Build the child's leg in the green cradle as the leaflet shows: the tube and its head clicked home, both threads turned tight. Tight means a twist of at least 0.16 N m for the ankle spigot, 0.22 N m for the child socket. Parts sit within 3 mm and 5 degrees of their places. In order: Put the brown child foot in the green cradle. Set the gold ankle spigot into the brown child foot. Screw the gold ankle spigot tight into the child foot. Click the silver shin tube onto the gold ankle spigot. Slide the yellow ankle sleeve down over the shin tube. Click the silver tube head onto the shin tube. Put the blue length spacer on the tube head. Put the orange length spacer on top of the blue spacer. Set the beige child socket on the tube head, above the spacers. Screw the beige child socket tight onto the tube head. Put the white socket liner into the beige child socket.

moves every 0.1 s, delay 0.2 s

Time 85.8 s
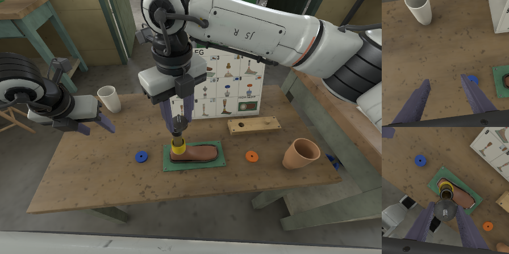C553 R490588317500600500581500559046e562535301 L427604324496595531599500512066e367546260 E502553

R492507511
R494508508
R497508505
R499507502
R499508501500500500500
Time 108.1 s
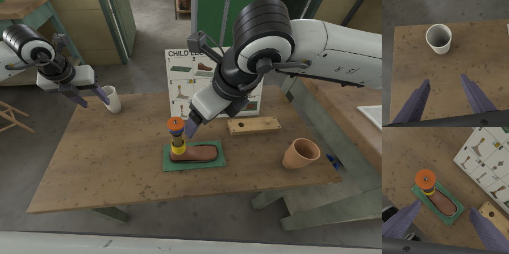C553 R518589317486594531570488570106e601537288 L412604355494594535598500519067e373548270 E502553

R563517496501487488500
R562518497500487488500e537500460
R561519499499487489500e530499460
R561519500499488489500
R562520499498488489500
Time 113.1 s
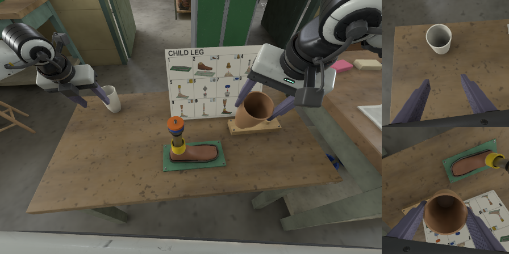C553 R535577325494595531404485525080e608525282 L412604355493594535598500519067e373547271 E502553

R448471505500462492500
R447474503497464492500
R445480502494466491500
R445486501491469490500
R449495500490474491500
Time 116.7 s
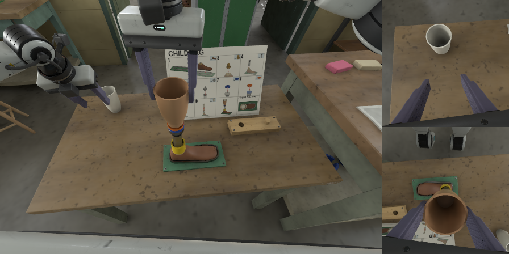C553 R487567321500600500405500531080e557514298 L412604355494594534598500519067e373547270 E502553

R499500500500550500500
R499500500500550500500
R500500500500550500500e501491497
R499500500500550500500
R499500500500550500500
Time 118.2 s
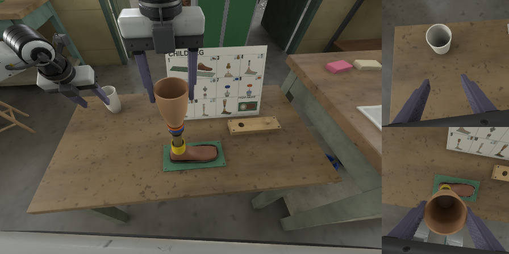C553 R487568321500600500598500482080e556500292 L412605355494594534598500519067e373547270 E502553

R500500500500550500500
R500500501500550500500
R500500501500550500500e495487492
R500501500500547500512
R501501500500530500500
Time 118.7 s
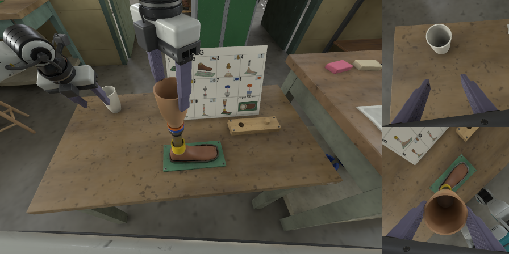C553 R487568322500600500550500413080e555495289 L412604355494594534598500519067e373547270 E502553

R501501500500511500500
hold
hold
R500499500
hold
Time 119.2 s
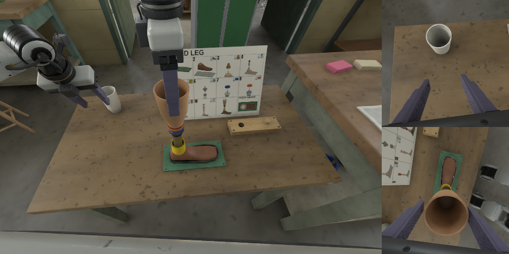C553 R487568322500600500515500401092e554493288 L412605355494594534598500519067e373547270 E502553

hold
hold
R500500500500477500500
R500500500500454500500
R500500500500447500500
R500500500500446500500
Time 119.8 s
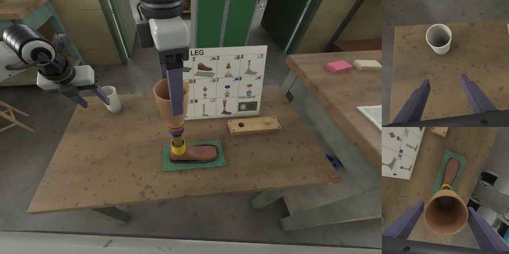C553 R487568322500600500548500412092e555495289 L412605355494594535598500519067e373547270 E502553

R500500500500446500500
R500500500500446500500
R500500500501446500500
R500500500501446500500
R500500500500446500500
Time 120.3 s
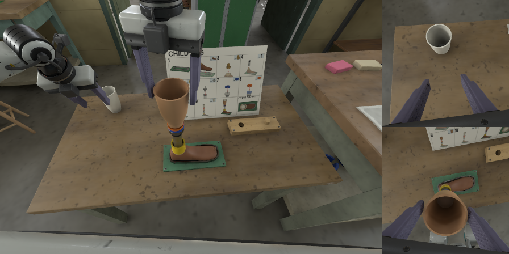C553 R487568322500600500600500497092e557502293 L412605355494594534598500519067e373547270 E502553

R500500500500446500500
R500501500500446500500
R500500500500446500500e499507503
R500500500500446500500
R500500500500445500500
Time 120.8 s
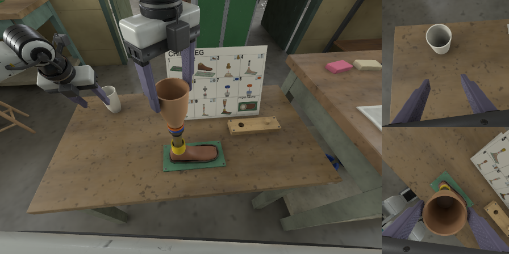C553 R487568322500600500553500585092e557507295 L412604355494594534598500519067e373547270 E502553

R500500500500445500500
R500500500500446500500
R500500499500446500500
R500500500500446500500
R500500500500446500500
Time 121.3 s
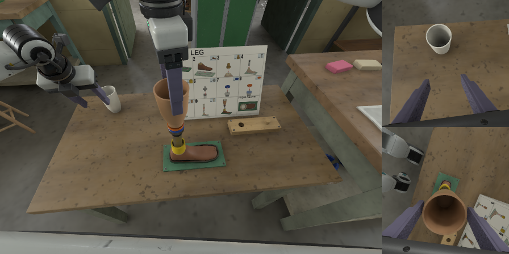C553 R487567321500600500452500588092e558512297 L412604355494594535598500519067e373547270 E502553

R499500500500446500500
R500500500500446500500
R500500500500446500500
R500500500500446500500e498503501
R500500499500450500486
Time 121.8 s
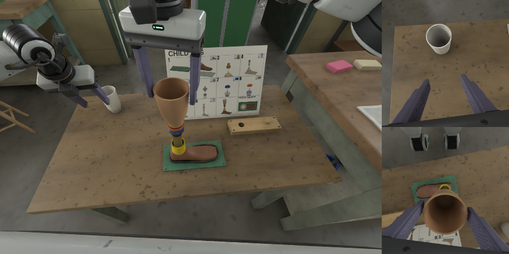C553 R487567322499600500400499503092e557516298 L412604355494594535598500519067e373547270 E502553

R500500499500470500500
hold
R500500501500501499500
R500500500500507499496
R500500500501526500500
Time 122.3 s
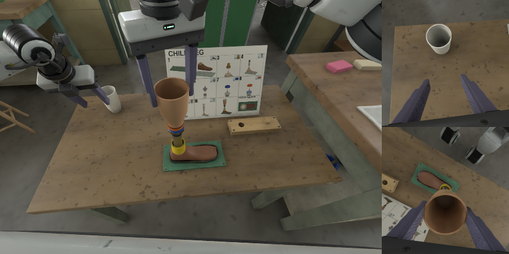C553 R487567321500600499409500458080e557517299 L412604355494594534598500519067e373547270 E502553

R500500500501545500500
R500500501500552500500
R500500501500554500500
R500500500500554500500
R500500500500554500500
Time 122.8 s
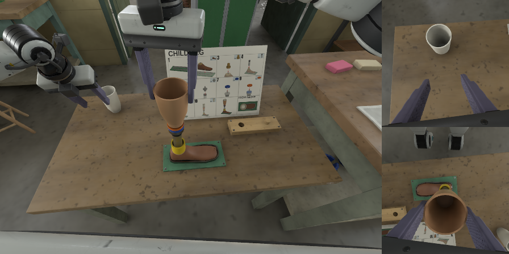C553 R487567321500600500410500544080e557514298 L412604355494594534598500519067e373547270 E502553

R500500500499554500500e500490497
R500500500499554500500
R500500500500554500500
R500500500500555499500
R500500500500555500500
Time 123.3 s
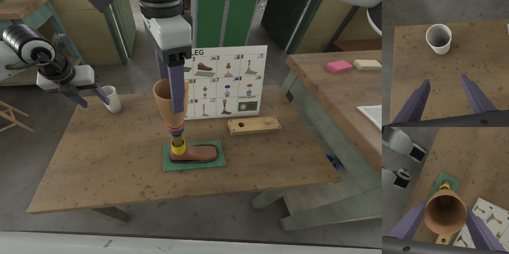C553 R487568321500600500482500598080e558510296 L412604355494594535598500519067e373547270 E502553

R500500499500554500500
R500500500499554500500
R500500500499554500500
R500500499500554500500
R500500499500554500500e499489495
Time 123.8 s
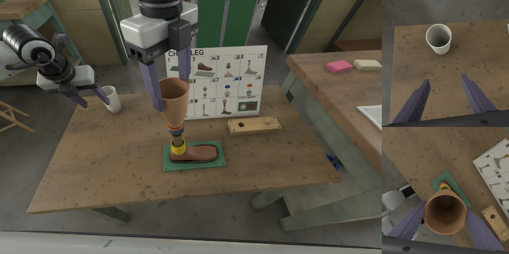C553 R487568322500600500577500564080e557506295 L412604355494594534598500519067e373547270 E502553

R499500500499554500500
R499500501500554501500
R499500500500554501500
R500500500500554501500
R499500500500554500500
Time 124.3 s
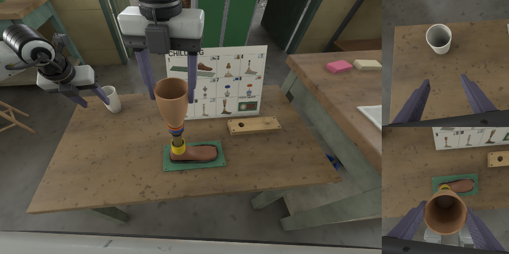C553 R487568321501600500594500466080e556500292 L412604355494594535598500519067e373547271 E502553

R499500500500554500500e496487492
R500500501500554500500
R500500501501551500512
R500500500501532500500
R500500500500511500500
